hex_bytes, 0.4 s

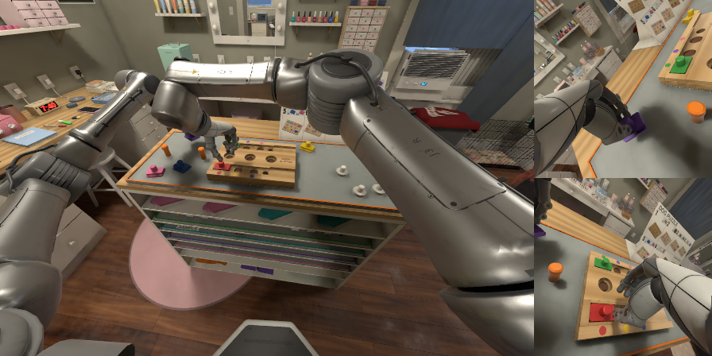R -140 362 484, 5 100 3, 57 -5 82, 31, tips 15 27 134, 26 74 135, 6 74 135, -11 44 71. L -322 380 670, 2 100 3, -63 4 -78, 9, tips 16 -37 134, 26 -64 135, 6 -61 135, -11 -47 60. Camera 1322, 0 70 71, 100 0 0

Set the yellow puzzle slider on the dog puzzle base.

5CEBD07A881183256BB36800800800800800800800800800800800800B8463C6B281D7ED67EFFF7F3800800800800800800800800800800800
